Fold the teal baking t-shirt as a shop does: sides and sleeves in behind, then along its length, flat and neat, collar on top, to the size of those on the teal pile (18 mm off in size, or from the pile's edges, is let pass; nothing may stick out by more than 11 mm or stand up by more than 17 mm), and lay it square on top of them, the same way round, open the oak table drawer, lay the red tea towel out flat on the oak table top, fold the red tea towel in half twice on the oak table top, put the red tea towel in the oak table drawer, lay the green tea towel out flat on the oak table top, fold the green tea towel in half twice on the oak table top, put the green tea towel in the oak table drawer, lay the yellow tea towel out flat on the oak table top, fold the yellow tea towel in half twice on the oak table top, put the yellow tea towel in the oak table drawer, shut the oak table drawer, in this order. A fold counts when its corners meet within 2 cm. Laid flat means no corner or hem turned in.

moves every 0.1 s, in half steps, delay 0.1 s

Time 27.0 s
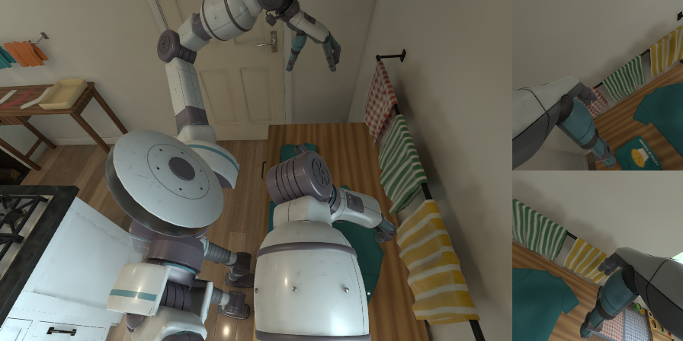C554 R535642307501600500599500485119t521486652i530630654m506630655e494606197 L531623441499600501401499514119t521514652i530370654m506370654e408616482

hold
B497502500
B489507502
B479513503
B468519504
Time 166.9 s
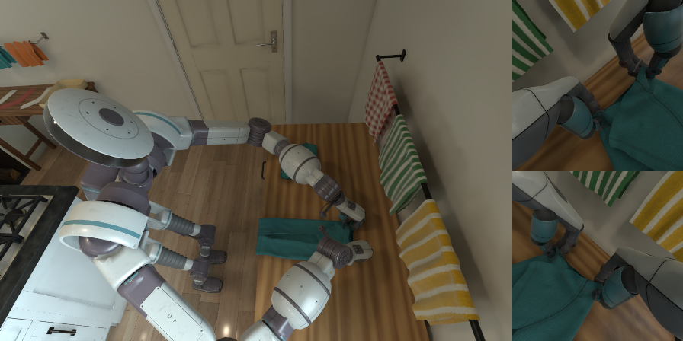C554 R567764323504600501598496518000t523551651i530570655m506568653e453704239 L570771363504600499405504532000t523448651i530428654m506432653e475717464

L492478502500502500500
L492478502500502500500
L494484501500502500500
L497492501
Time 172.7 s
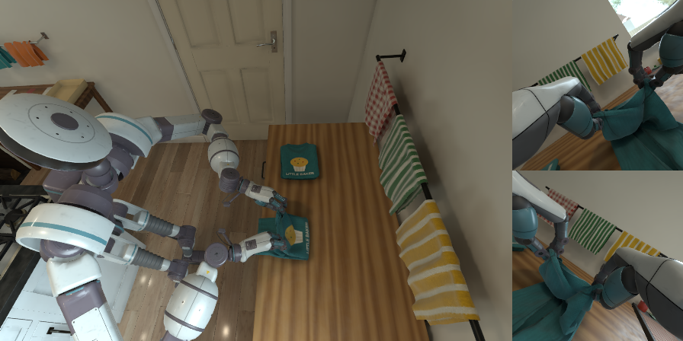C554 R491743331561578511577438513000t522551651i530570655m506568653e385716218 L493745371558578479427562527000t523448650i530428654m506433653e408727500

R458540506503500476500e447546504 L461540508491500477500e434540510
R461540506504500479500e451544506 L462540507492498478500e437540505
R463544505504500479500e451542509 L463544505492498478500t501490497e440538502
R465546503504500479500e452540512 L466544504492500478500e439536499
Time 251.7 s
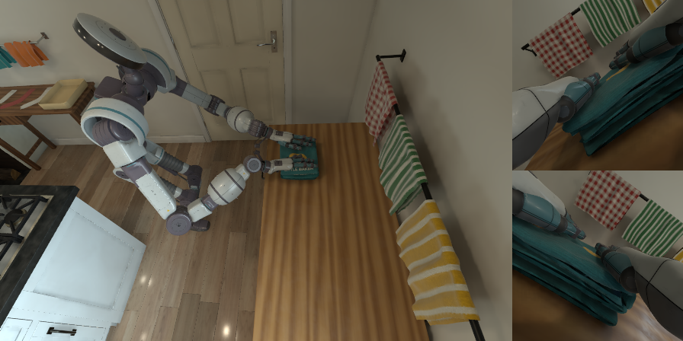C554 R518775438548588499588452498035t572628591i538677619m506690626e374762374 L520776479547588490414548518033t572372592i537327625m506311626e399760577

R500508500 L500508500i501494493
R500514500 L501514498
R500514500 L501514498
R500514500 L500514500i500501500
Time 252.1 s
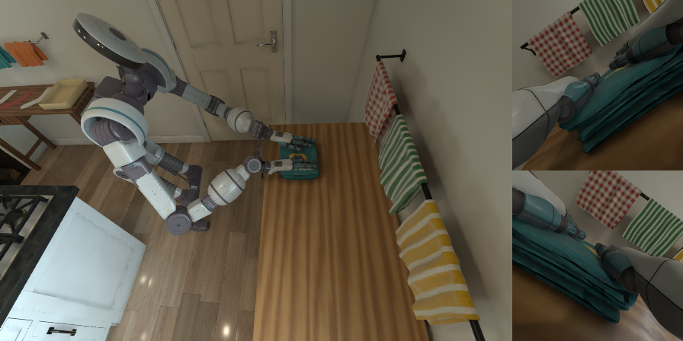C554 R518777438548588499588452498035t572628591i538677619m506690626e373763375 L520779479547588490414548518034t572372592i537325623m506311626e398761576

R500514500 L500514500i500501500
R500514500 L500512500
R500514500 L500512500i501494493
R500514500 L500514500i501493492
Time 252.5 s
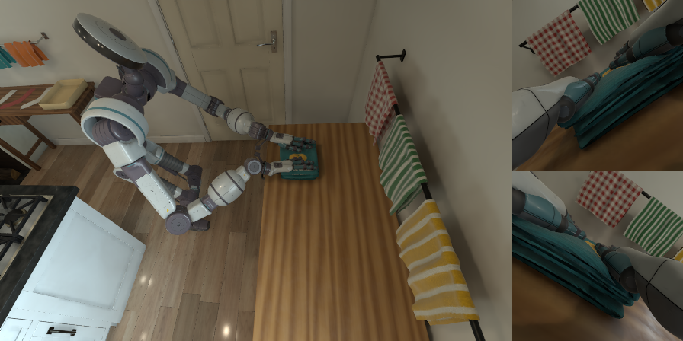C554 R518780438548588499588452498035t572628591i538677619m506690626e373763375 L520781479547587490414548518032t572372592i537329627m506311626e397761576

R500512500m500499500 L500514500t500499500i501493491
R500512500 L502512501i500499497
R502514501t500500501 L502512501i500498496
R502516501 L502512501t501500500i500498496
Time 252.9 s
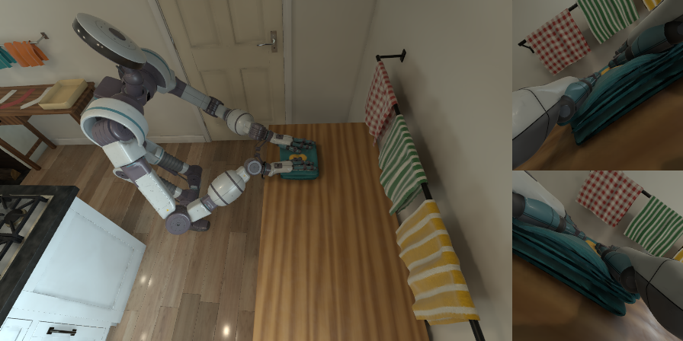C554 R518781438548588500588452498035t572628591i538677619m506689625e372764376 L520783479547587490414549518034t573372592i537325623m506311626e396762575

R501516498 L502514501t499500500i501498495
R502518497 L502516501i501498494
R502518497m500500501 L503516502t497499500i501496490
R502520497 L505516503i501495491
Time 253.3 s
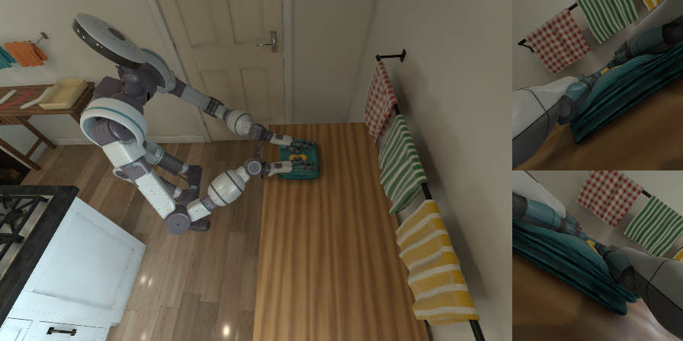C554 R518781438548588500588452498035t574628591i538677619m506690625e372764376 L519783478547588490414548518036t575373591i538323618m506310626e396762575

L505518503t498499501i500497498
R504520498 Li500502506
Rm500499501 Lt499500501
R503522495 L503520502t500501501i500503505
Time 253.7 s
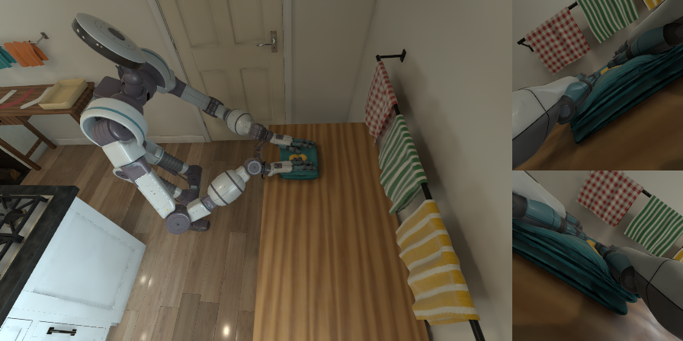C554 R517781438548588500588452497035t574628591i538677619m506690626e372764377 L519783479546588489414548518036t573372591i538320616m506310626e397762575

Rt498500502 Lt500501501
hold
R505522496t498500502 Lt500501501
Rt499499501 L504520500i499501501
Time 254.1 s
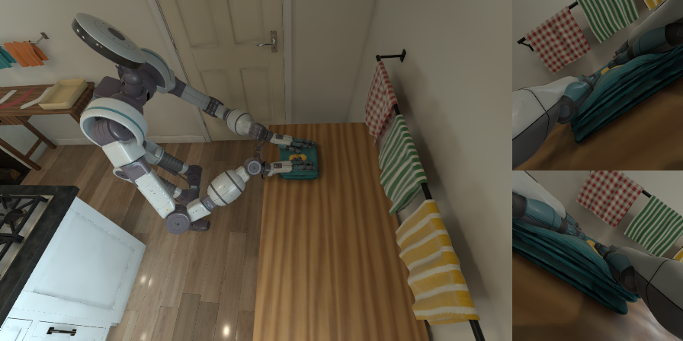C554 R517781438548588500588452498036t575627592i538678619m506689626e372764377 L519783479546588489414547518035t571372592i538322619m506310626e397762575

Lt501501500
Rt497501501 Li499501501
Lt503501500
Rt494502502
Rt497501501
R503520495t498500501 L503518499
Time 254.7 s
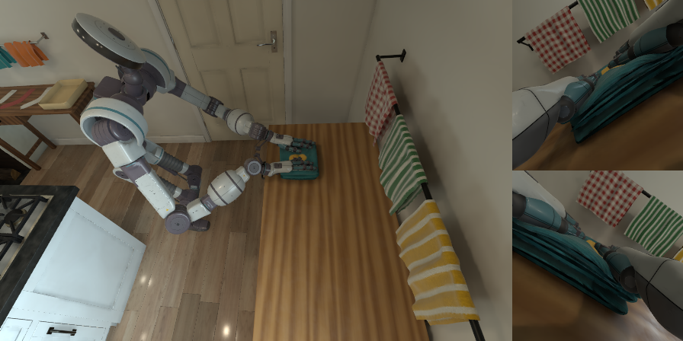C554 R517781438548588500588452498035t573628592i538678619m506689626e372764377 L519783479546588488414547518035t572372591i538323619m506310626e397762575

R503512495497500501500 L503510499t502501501
R502502497t497500501 L502498501505500496500
R501488498t497500501 L500484500
R501472498 L499468502503500495500
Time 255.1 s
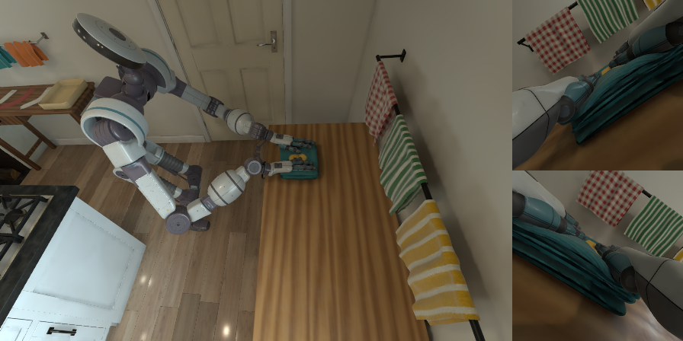C554 R517780438548588499588452498035t571628592i538677619m506689626e372764376 L519782479546588490414547518036t573373592i537323619m506310626e397762575

R500462500 L497458501
R497460501498500499500t501500500 L494458501502500497500t499499500
R497466501t503500499m500500499 L496464502e511488509
R497472501 L497470501e512488510
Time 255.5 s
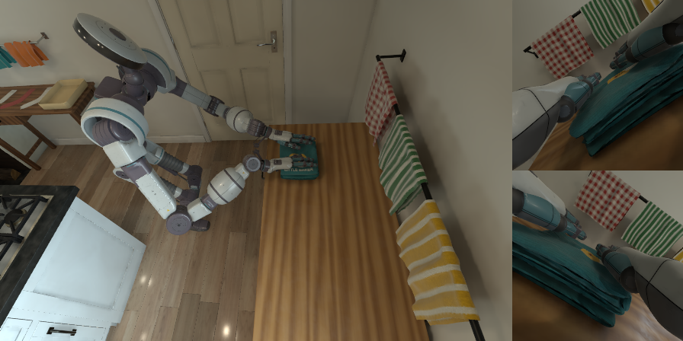C554 R517773438548588499588452498035t570628593i538677619m506689626e374763375 L519774479549587491415549519036t574373592i537323620m506310626e398761576

R500480500 L500478500t501500499
R500488500m500501500 L498488499t499500500
R500492500
L499500502
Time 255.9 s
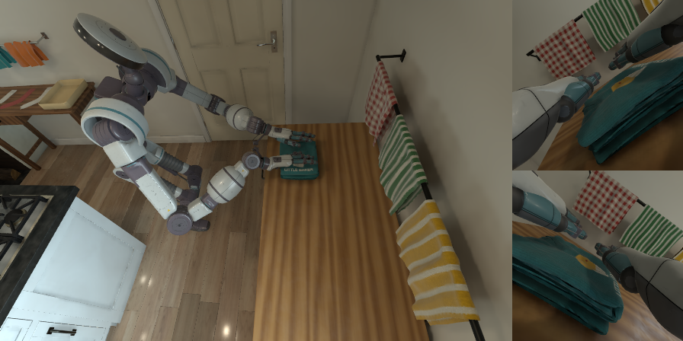C554 R517768438548588498588452498035t573628592i538677619m506690625e375761374 L519769479549587491415549519035t573372592i537323620m506310626e400759577

hold
hold
hold
R505502510e508498503 L494492517501500498500
R512502522499500497500 L485484538
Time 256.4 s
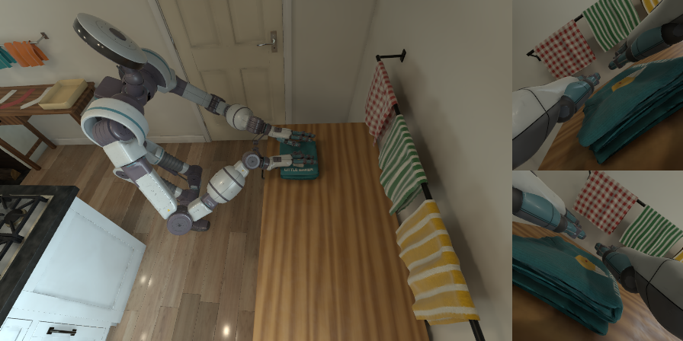C554 R517768438548588498588452498035t573628592i538677619m506690626e376761374 L518769480549587491415550519035t572372592i537323620m506310626e399759579

R519500534 L475476560498500499500
R522502540 L468470572497500498500
R523502541499502497500 L461468575e461474579
R521502537 L455472571499500497500e459472578
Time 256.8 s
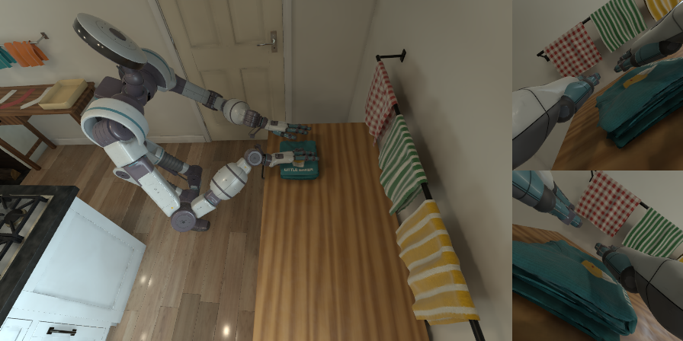C554 R521769444549587498587451498035t573628592i538677619m506690626e379762380 L514764491550586490416551519035t572372592i537323620m506310626e394757589

R519504534499502497500 L450480563499500497500
R517504530500502496500 L447486556498500499500
R514504526 L444490550498500496500
R511504524 L440498545499500494500
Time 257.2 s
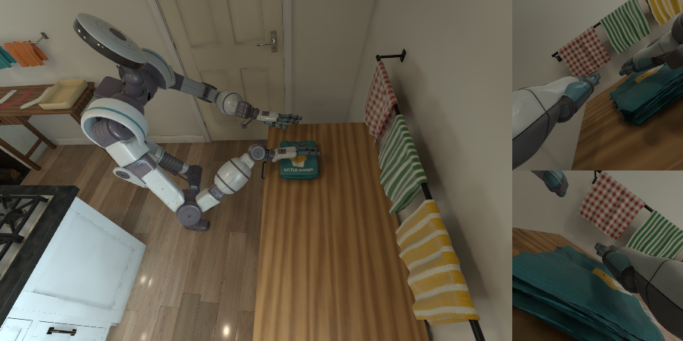C554 R525769451551586498586449497035t573628592i538677619m506690626e383764388 L503759505552585489417553518035t572372592i537323620m506310626e384752604

R507504519499502497500 L434504540500498493500e428488546
R505506515500502496500 L430504538498496492500e421488542
R502514511 L422504536498496492500e412490536
R502518508 L420504532499498490500e409490534
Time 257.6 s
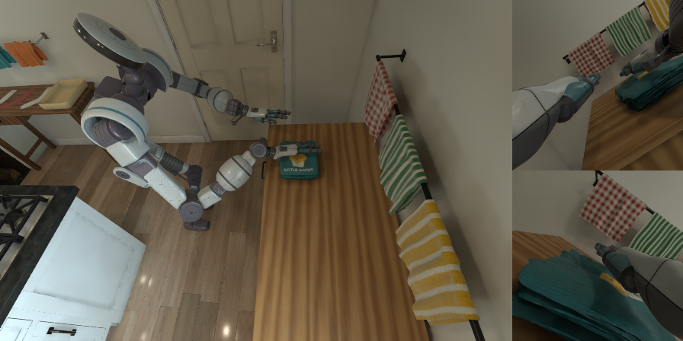C554 R527770456553585497585447496035t573628592i538677619m506690626e384766393 L489759514557582489420558516035t572372592i537323620m506310626e368749614

R501524506 L425504528499498490500e413492527
R500528504e495504504 L432504521500498493500e424492518
R501524503e496502502 L446504513500498496500e441494510
R500518500e496502502 L464504508499498497500e459496505
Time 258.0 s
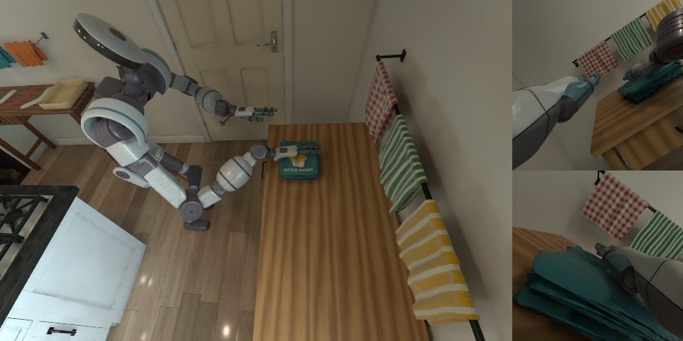C554 R527775457553585497585447496035t573628592i538677619m506690626e383767394 L473759520562577488424563515035t572372592i537323620m506310626e349747621

L483504504e478500500
R500504500 Le494500498
hold
hold
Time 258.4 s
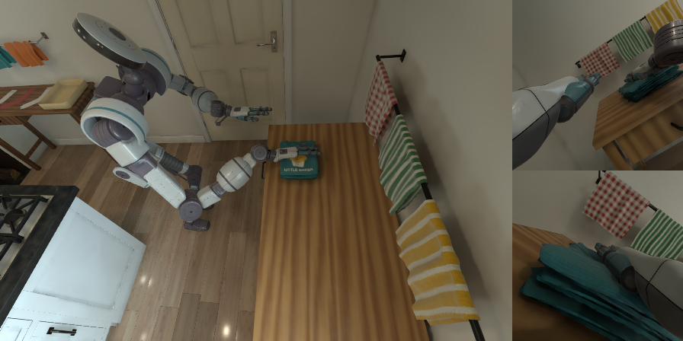C554 R527777457553585497585447496035t573628592i538677619m506690626e383767394 L468759521563577488425564514035t572372592i537323620m506310626e343746621

L498500499
R500504500
R500510500
R502514501
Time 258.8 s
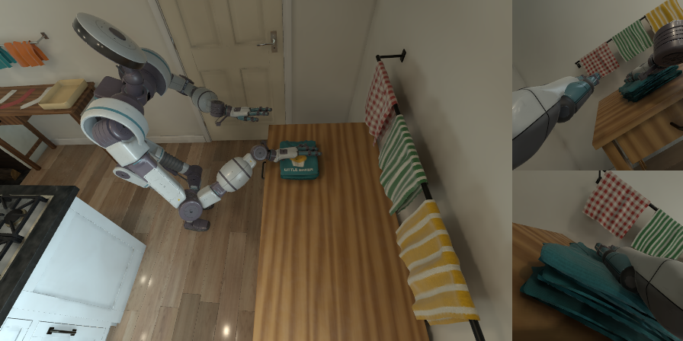C554 R527778457553585497585447496035t573628592i538677619m506690626e382767394 L468759521563577489425564514035t572372592i537323620m506310626e343746621

R503514499
R501514498
R500514500
R502514501
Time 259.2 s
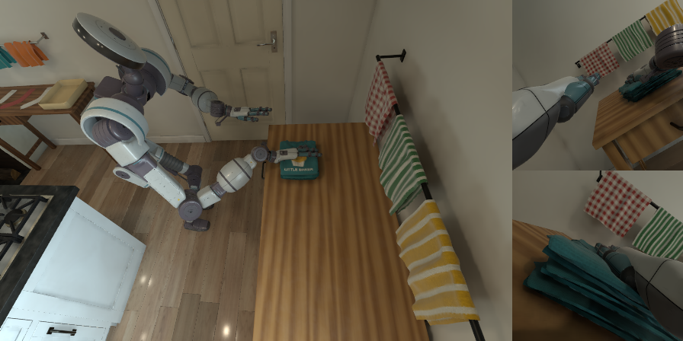C554 R527780457553585498585447496035t573628592i538677619m506690626e382767395 L468759521563577489425564514035t572372592i537323620m506310626e343746621

R503516499
R503518499
hold
R504518498
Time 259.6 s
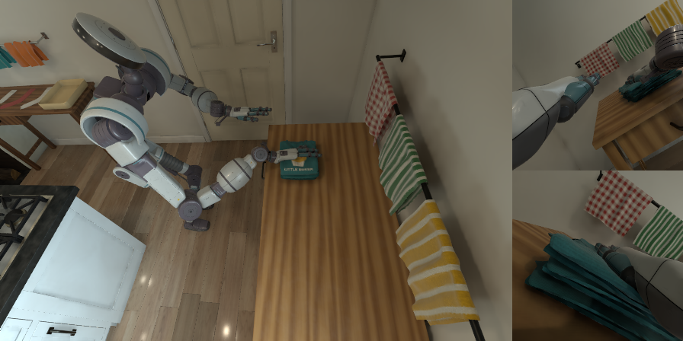C554 R527780458552585498585448496035t572628592i538677619m506690626e382767395 L468759521563577489425564514035t572372592i537323620m506310626e343746621

R504520498
hold
R504520498
R504522498
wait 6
R504502498498502496500
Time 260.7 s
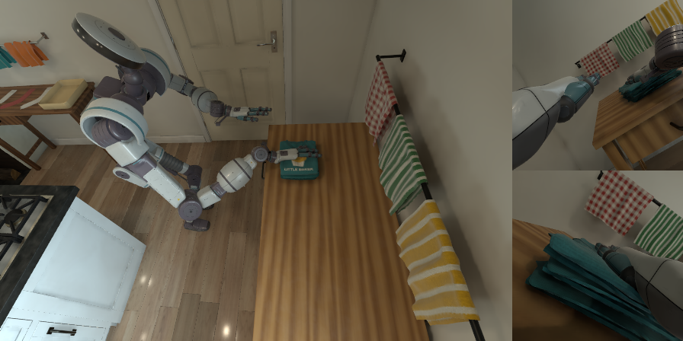C554 R527781458551586499586449496035t572628592i538677619m506690626e382767395 L468759521563577489425564514035t572372592i537323620m506310626e343746621

R504498498497502493500t500499501
R504490493495504490500
R500478488
R500474478496502495500
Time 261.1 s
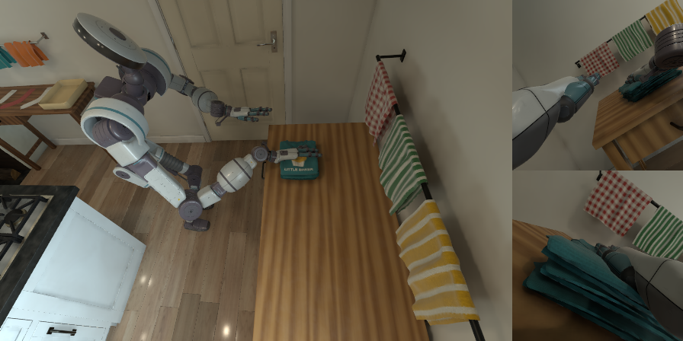C554 R528779457553585497585447495035t572628592i538677619m506690626e382768396 L468759521563577489425564514035t572372592i537323620m506310626e343746621

R500480467
R500486460t500501499
R500490455e494488461
R500496452e492486457
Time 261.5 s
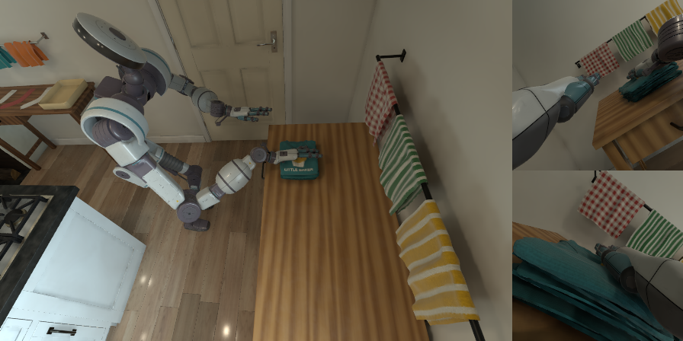C554 R528774449555584495584445495035t573628592i538678619m506690626e381766389 L468759521563577489425564514035t572372592i537323620m506310626e343746621

R499502454500498500500
R498508456
R497512460500498500500
R498516473500498500500
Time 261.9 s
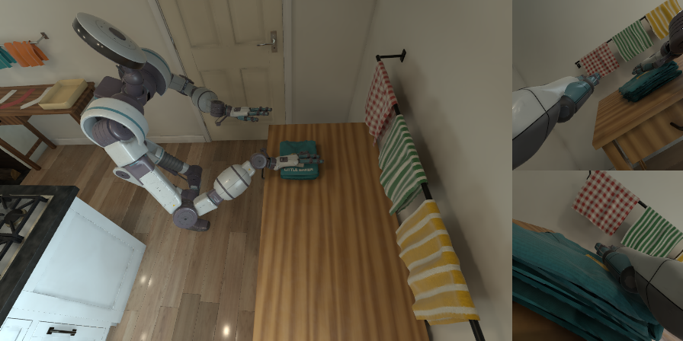C554 R527775439555584496584445496035t573628592i538677619m506690626e378764382 L468759521563577488425564514035t572372592i537323620m506310626e343746621

R501520484
R500522493
R499518497
R498512499
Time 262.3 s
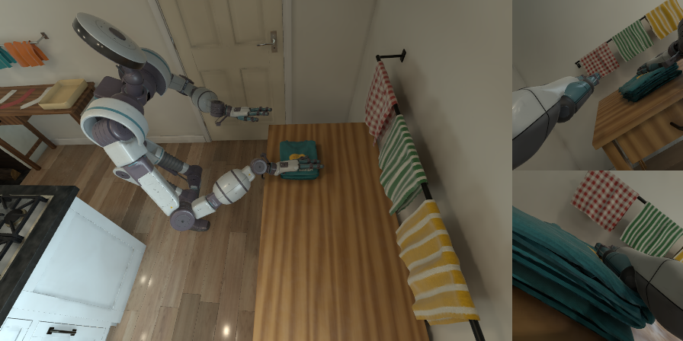C554 R527778436555584496584445497035t573628592i538677619m506690626e376764381 L468759521563577489425564514035t572372592i537323620m506310626e343746621

hold
hold
hold
R501508498
R501512498
